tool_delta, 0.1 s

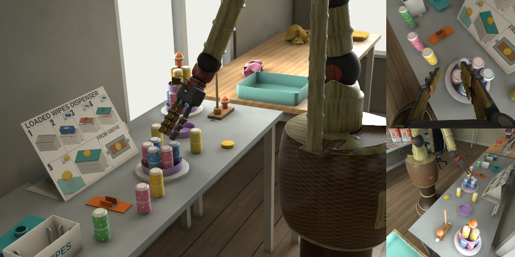R -115 719 1657, -53 80 -29, -48 0 87, 49. Camera 901, -2 39 92, 100 5 0

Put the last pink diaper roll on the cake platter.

R531455517497494504513
